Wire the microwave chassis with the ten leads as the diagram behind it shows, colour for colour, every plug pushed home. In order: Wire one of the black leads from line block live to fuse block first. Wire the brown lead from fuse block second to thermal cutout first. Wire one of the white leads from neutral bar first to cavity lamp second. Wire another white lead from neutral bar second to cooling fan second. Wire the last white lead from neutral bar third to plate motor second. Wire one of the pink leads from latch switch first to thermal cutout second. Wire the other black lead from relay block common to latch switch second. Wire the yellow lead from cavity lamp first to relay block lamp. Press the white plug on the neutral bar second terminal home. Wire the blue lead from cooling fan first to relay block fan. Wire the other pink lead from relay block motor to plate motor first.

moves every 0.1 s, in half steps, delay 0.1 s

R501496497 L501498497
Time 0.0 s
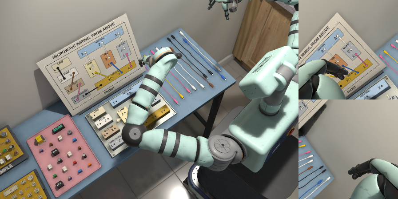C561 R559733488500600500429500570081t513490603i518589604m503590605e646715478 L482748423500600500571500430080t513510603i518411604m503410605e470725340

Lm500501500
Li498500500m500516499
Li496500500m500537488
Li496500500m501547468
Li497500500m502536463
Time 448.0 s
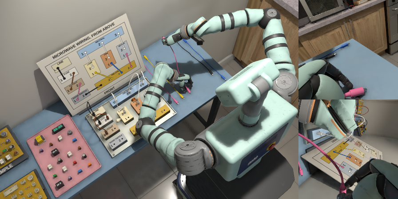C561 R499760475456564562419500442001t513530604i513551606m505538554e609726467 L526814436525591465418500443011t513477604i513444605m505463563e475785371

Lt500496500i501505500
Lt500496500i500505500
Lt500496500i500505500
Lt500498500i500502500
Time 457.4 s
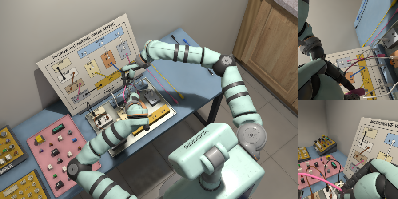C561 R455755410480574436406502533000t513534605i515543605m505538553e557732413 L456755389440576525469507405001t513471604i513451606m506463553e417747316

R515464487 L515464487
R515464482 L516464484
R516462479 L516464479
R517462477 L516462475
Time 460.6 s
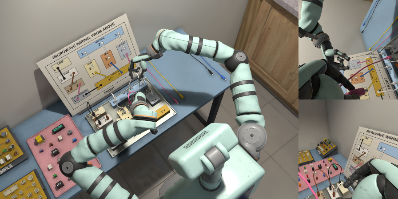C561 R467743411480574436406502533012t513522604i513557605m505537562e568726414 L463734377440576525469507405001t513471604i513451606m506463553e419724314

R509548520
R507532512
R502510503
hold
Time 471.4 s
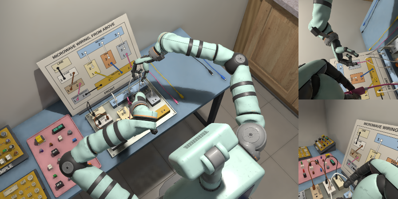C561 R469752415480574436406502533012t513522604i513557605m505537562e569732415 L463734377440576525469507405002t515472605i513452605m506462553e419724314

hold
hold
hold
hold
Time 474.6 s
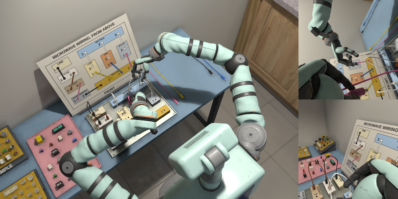C561 R469752415480574436406502533012t513522604i513557605m505537562e569732415 L463734377440576525469507405002t513471604i514452605m506462553e419724314

hold
hold
hold
hold
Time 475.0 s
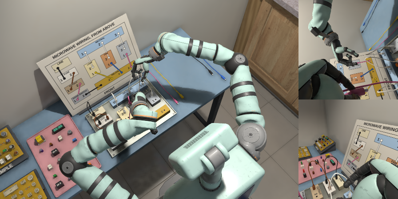C561 R469752415480574436406502533012t513522604i513557605m505537562e569732415 L463734377440576525469507405002t513471604i514452605m506462553e419724314

hold
hold
hold
hold
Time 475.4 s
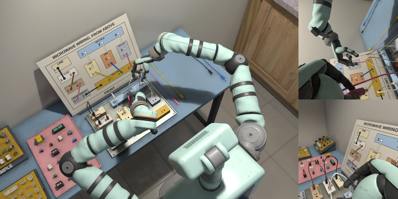C561 R469752415480574436406502533012t513522604i513557605m505537562e569732415 L463734377440576525469507405002t513471604i514452605m506462553e419724314

hold
hold
hold
hold
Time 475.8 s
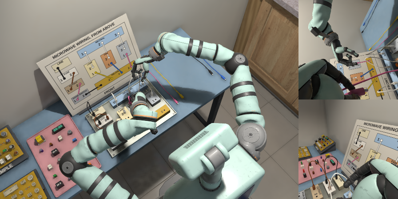C561 R469752415480574436406502533012t513522604i513557605m505537562e569732415 L463734377440576525469507405002t513471604i514452605m506462553e419724314

hold
hold
hold
hold
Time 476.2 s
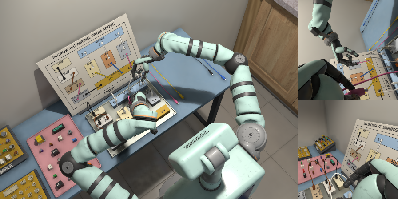C561 R469752415480574436406502533012t513522604i513557605m505537562e569732415 L463734377440576525469507405002t513471604i514452605m506462553e419724314

hold
hold
hold
Lt503489497i501510497
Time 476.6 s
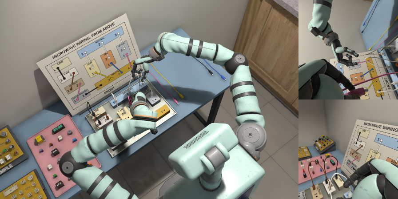C561 R469752415480574436406502533012t513522604i513557605m505537562e569732415 L463734377440576525469507405002t513471604i514452605m506462553e419724314

hold
hold
hold
hold
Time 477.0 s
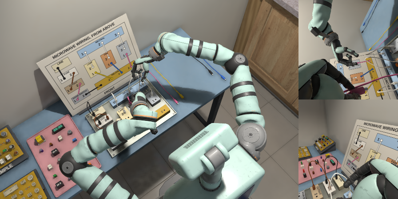C561 R469752415480574436406502533012t513522604i513557605m505537562e569732415 L463734377440576525469507405001t515471604i513451606m506462553e419724314

Lt500491497i502511496
hold
hold
hold
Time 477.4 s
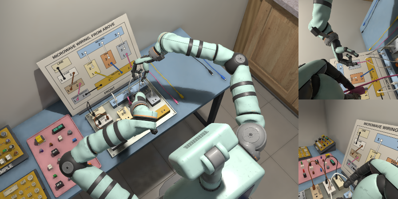C561 R469752415480574436406502533012t513522604i513557605m505537562e569732415 L463734377440576525469507405001t514471604i513452605m506462553e419724314

hold
hold
hold
hold
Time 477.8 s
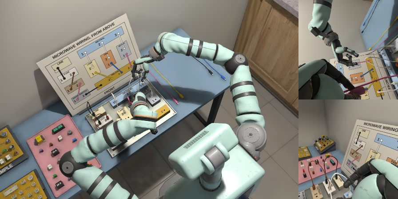C561 R469752415480574436406502533012t513522604i513557605m505537562e569732415 L463734377440576525469507405002t514471604i514452605m506462553e419724314

hold
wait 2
Lt499490497i502511496
hold
hold
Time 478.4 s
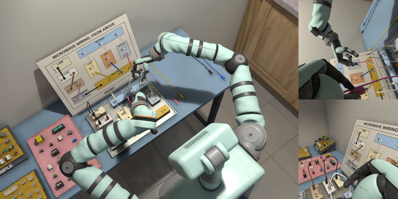C561 R469752415480574436406502533012t513522604i513557605m505537562e569732415 L463734377440576525469507405001t514471604i514452605m506462553e419724314

R505516488503502501500 L505506497
R509536479503504501500 L510514497
R512542477503504501500 L511516499
R513542479503504501500 L511516499
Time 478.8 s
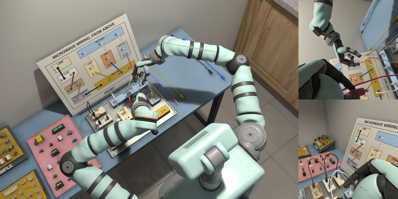C561 R469756413478575437406502534012t513522604i513557605m505537562e572734416 L464736376440576525469507405001t513471604i514452606m506462553e419725315

R512542477500504500500 L511518499
R511542475500504500500 L511518499
R510542476503504501500e516508500 L508516498
R511540478503506501500 L508514498
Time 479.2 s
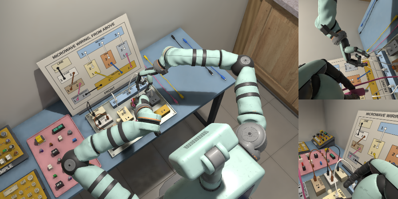C561 R472766409476575439407501537012t513522604i513557605m505537562e577737416 L466741377440576525469507405001t513471604i514452606m506462553e420727316

R510538481 L508512498
R508536482502502499500 L508512498
R505532484502502499500 L506510499t502490497
R504530486 L503506498
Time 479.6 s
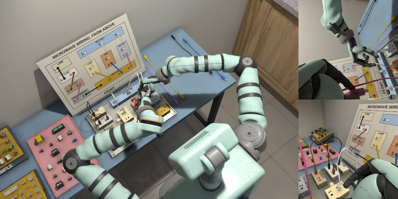C561 R473776405474576441408500540012t513522604i513557605m505537562e580739416 L468744377440576525469507405001t513471604i514452606m506462553e420728318

R503526489 L502504496
R502522492501502502500
R500522491 L501500497
R500524491 L501500497
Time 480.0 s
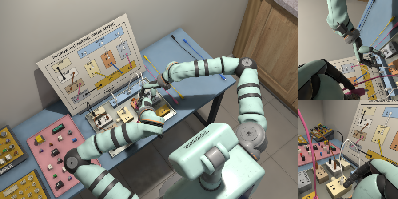C561 R474782403473576441409500541012t513522604i513557605m505537562e581742416 L469746377440576525469507405001t513471604i514452606m506462553e420729318

R501524493 L501500497
R501522493 L501500497
R501522493
R500522491 L500500496
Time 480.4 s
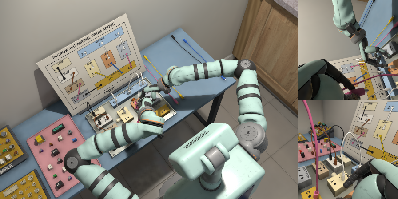C561 R474788402473576441409499542012t513522604i513557605m505537562e580745416 L469747377440576525469507405001t513471604i514452606m506462553e420729318

R500522491
R501522493 L501500497
R501522493 L501500497
R501520493 L501500497
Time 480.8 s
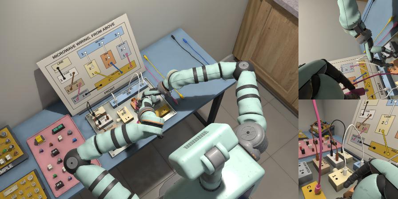C561 R474794401473576441409499541012t513522604i513557605m505537562e580748416 L469747377440576525469507405001t513471604i514452606m506462553e420730318

R501512493
hold
R501496497
hold
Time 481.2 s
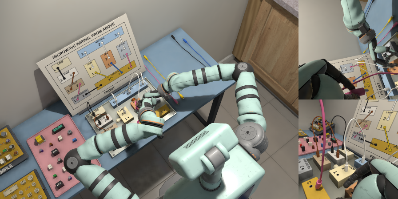C561 R474797400473576441409499541012t513522604i513557605m505537562e579749416 L469748377440576525469507405001t513471604i514452606m506462553e420730318

R498498497
R494502490 L498496497
R489504485 L494496497e494516497
R486506483 L493496495
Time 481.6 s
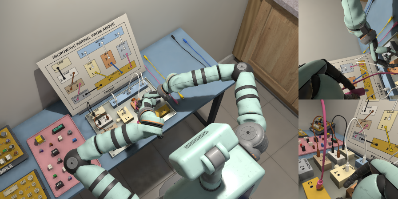C561 R473798399473576441409499541012t513522604i513557605m505537562e579749416 L468748377440576525468507405001t513471604i514452606m506462553e420730318

R485506481 L493498495
R485506481e478498501 L494498497
R486506483 L494496497t503490497
R487508482 L494496497
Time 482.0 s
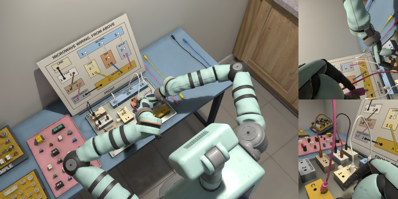C561 R469800396473576441409499541012t513522604i513557605m505537562e575749416 L466748377440576525469507405001t513471604i514452606m506462553e419732317

R487506482 L494496497
R485506481 L494496497
R486506483 L494496497
R493502488
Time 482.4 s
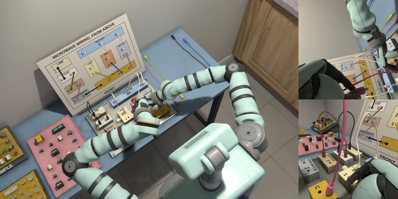C561 R466802392473576441409499541012t513522604i513557605m505537562e571750416 L465747377440576525469507405002t515471604i514452605m506462553e418732316

R499498494
L501496497
hold
R501498497
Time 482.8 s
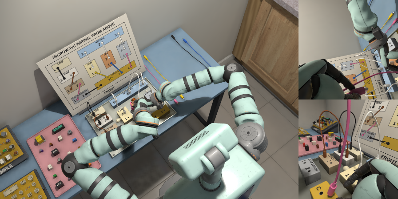C561 R465802391473576441409499541012t513522604i513557605m505537562e569750416 L464747377440576525469507405002t515471604i514452605m506462553e418733315

R500502496489500504500
R499504494477500508500 Lt500490497
R496502493475500509500
R496500493477500508500
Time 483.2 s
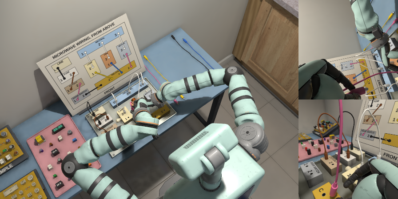C561 R465803391470568433409501541012t513522604i513557605m505537562e571755415 L464747377440576525469507405002t514471604i514452605m506462553e418733315

R497500490480500509500
R498502488482500508500
R497498486487500505500
R494496485
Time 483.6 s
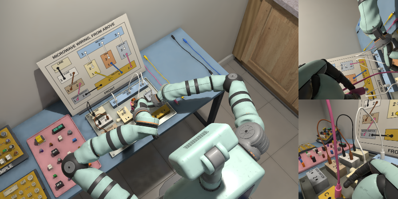C561 R464803389467556424409502541012t513522604i513557605m505537562e572766413 L464747377440576525469507405002t514471604i514452605m506462553e418733315

R496496489498500501500
hold
hold
R501496497
R500496496
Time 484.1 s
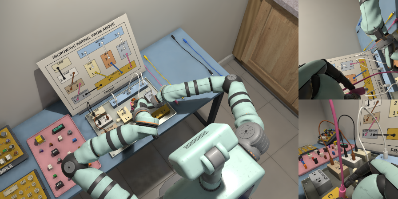C561 R463803387466554423409502541012t513522604i513557605m505537562e572767413 L464747377440576525469507405002t514471604i514452605m506462553e418733315

hold
hold
R499496498
hold
hold
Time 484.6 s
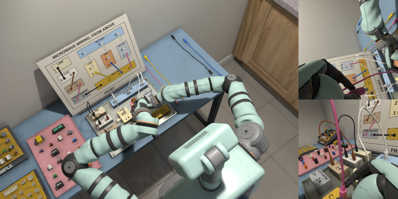C561 R463803387466554423409502541012t513522604i513557605m505537562e571767413 L464747377440576525469507405002t514471604i514452605m506462553e418733315

hold
Rt500502500i500498500
Rt500505500i500496500
hold
Rt500504500i500496500
Rt500504500i500496500
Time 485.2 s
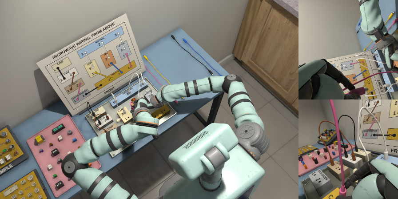C561 R463803387466554423409502541006t513526604i513553605m505537562e571767413 L464747377440576525469507405002t514471604i514452605m506462553e418733315

Rt500504500i500496500
Rt499504500i500495500
Rt500501499i500498499
Rt500506498i501493498m500500499
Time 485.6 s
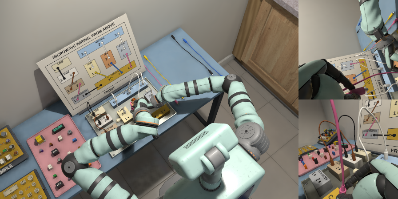C561 R463803387466554423409501541002t513529605i513550606m505537562e571767413 L464747377440576525469507405002t514471604i514452605m506462553e418733315

Rt501511496i502489496m500500497
Rt501513496i502489496
Ri502488496m500500497
Rm500500497
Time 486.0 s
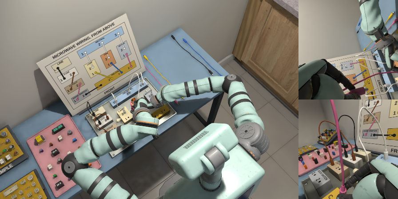C561 R463803387466554423409502541001t513529604i513549605m505537559e571767413 L464747377440576525469507405002t514471604i514452605m506462553e418733315

hold
Rm500500497
R502496499
R502488499502500499500 L501498497t500489496i501512495
R502478499504500500500t502512496i502489496m500500498 L498502497
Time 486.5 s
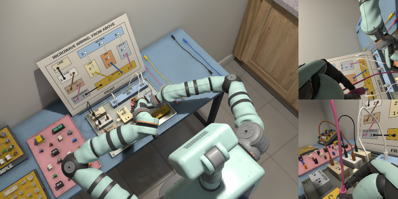C561 R463803387466555423409502541001t513529604i513549605m506537556e572767413 L464747377440576525469507405002t514471604i514452605m506462553e418733315

R504474500512496498500 L492508498
R505472502518494495500 L486514499
R503472501520494495500m500501498 L486518499499500503500
R504474502522494494500 L486518499
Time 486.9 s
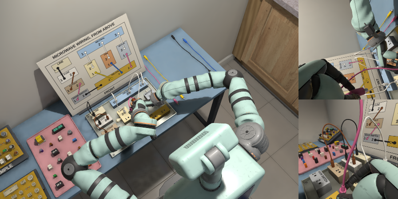C561 R464798388470563428408500538001t513529604i514549605m506537554e571760414 L462750377440576525469506405002t513472604i513452605m506462553e416736314

R506474503524492493500e490446506 L484518500
R506476503524492493500e489448504 L484518500
R503484501516496496500e489472501 L490512499501500502500
R501492497
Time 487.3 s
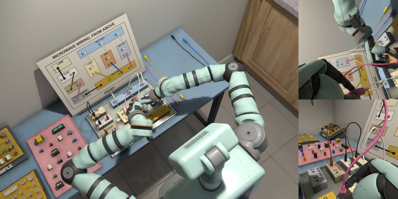C561 R465794389476575439406498534001t513529604i514549605m506538552e570748416 L458755378439575525468506405002t513472604i513452605m506462553e415741312

hold
hold
hold
B497508500
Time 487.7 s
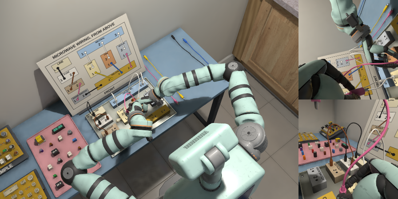C561 R465793390477576439406498533001t513529604i514549605m506538552e569747416 L458755378439575525468506405002t513472604i513452605m506462553e414742312

B492522500
L495496487 B487535499
B484544499
B482548499
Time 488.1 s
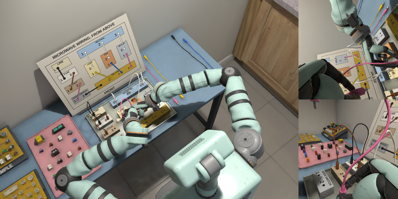C561 R459794380476576439406498534001t513529604i514549605m506538552e564747408 L452755368439575525468505405002t513472604i513452605m506462553e409742303

B482547499
B485539499
B491526499
B496512500
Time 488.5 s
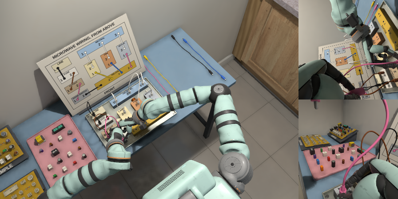C561 R446793362477576440406498534001t513529604i514549605m506538552e553747390 L439755350439575526468507405002t513472604i513452605m506462553e398742287

hold
L508498507498500501500
hold
hold
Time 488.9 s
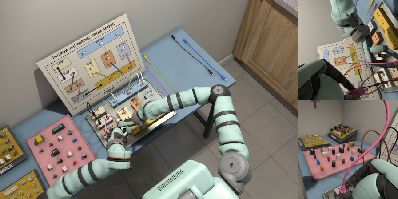C561 R447794363476576439406498534001t513529604i514549605m506538552e551747388 L440755351439575525468505405002t513472604i513452605m506462553e396742285

hold
Rt503512496
hold
hold
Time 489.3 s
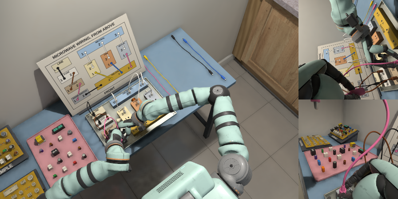C561 R446793361477576439406498534001t514529604i514549605m506538552e551747388 L439755350439575525468506405002t513472604i513452605m506462553e396741284

hold
hold
R491498517 L496530509
R479500537503500501500 L490564524498500501500
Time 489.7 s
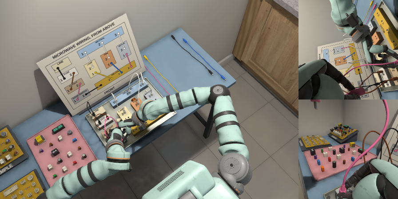C561 R446793363476576439406498534001t514529604i514549605m506538552e551747388 L439756350439575525468506405002t513472604i513452605m506462553e396741284

R474500547 L488576532497500502500
R475500549503500501500 L490574531
R477500545 L491574528499500503500t500488496
R478500542503500501500 L492574527
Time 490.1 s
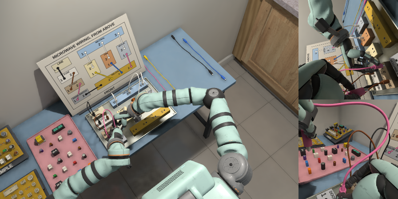C561 R440794373477577440406497533001t514529604i514549605m506538552e547752387 L437773358438575523468503405002t513472604i513452605m506462553e397755285

R479502540 L491570526499502503500
R479506537504502502500 L491568526
R481508536 L492566523498500501500
R483510530503500501500 L495560519
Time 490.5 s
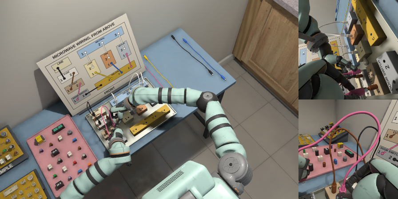C561 R436796383476577442406496533001t514529604i514549605m506538552e541756386 L435789364437574522468501405002t513471604i513452605m506462553e399765284

R489518518 L497550511
R497524506 L499538503
R501514502 L502520499
R501502497
